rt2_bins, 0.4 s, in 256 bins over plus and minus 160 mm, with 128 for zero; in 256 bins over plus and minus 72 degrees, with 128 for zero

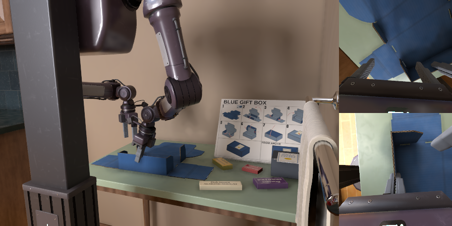R 316 4 839, 0 35 -94, 100 0 0, 3. L 422 105 897, 0 -2 -100, -61 -79 1, 104. Base. Camera -649 -576 1226, 90 40 -17, 40 -92 -3

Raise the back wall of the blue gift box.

0 128 128 128 128 128 128 255 168 127 131 124 134 69 14 128 128 128
